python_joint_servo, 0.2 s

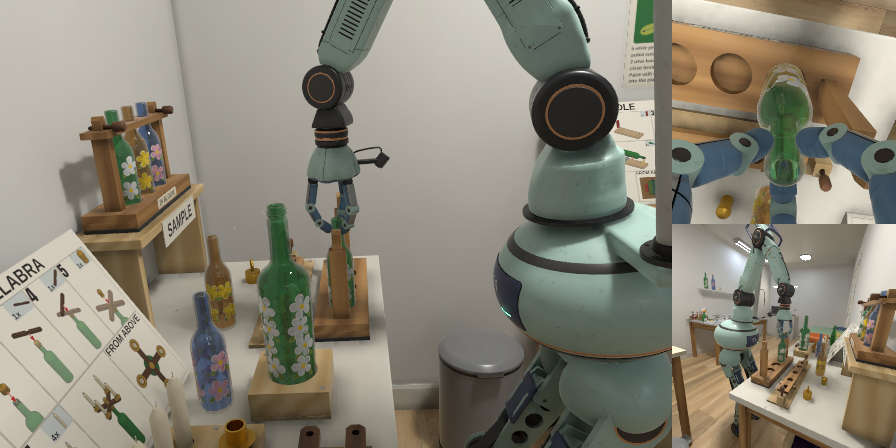R joints 14 17 127 3 29 -87, 356 -94 193, 1 0 -100, 34 94 0, 17, tips 0 -16 146, 15 9 145, -14 7 146. Torso joints 290. Base. Camera 299 873 507, 6 -95 -31, -100 -4 -6
arm.servo_j([0.249, 0.288, 2.218, 0.056, 0.510, -1.521])
arm.gripper.move(0.017)
arm.move_thumb(0.000, -0.016, 0.146)
arm.move_index(0.015, 0.009, 0.145)
arm.move_middle(-0.014, 0.007, 0.146)
torso.move(0.290)
base.move(0.000, 0.000, 0.000)

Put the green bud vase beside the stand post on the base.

arm.gripper.move(0.002)
arm.move_thumb(0.000, -0.014, 0.145)
arm.move_index(0.013, 0.008, 0.144)
arm.move_middle(-0.012, 0.006, 0.145)
